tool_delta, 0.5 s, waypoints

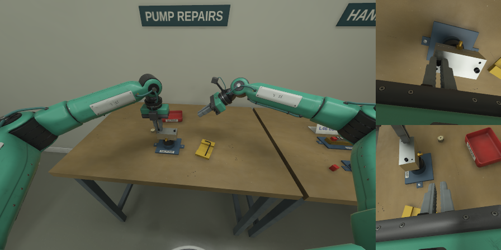R 63 339 521, -75 65 7, 10 0 100, 8. L -137 381 458, 1 100 0, 100 -1 -4, 8. Camera 1321, 0 62 78, 100 0 0

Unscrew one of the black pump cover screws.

R500500500500500500501 L499500500500500361492
